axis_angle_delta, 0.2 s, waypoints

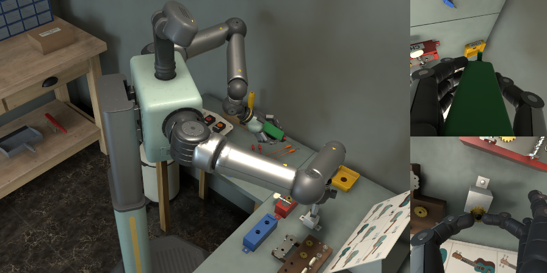R 549 -258 76, 0 1 -100, 59 81 1, 9, tips 0 -15 129, 23 78 145, 0 12 130, -23 78 145. L 504 43 214, 76 -23 -60, 60 60 53, 36, tips 0 27 144, 23 -24 146, 0 -27 146, -23 -24 146. Base. Camera -156 -1132 1346, 22 72 -66, 96 -28 2

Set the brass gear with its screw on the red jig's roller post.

right position: -0.1 1.5 1.4; rotation: -0.05 0.01 1.00 8.5; gripper: 0.0; thumb: 0.0 0.5 -0.3; index: 0.0 0.0 0.0; middle: 0.0 -0.8 -0.5; ring: 0.0 0.0 0.0
left position: 0.0 0.0 0.1; rotation: 0.04 1.00 -0.05 0.1; gripper: 2.1; thumb: 0.0 -3.0 -1.2; index: 0.0 1.7 -0.5; middle: 0.0 2.0 -0.7; ring: 0.0 1.6 -0.5
base: 0.0 0.0 0.0
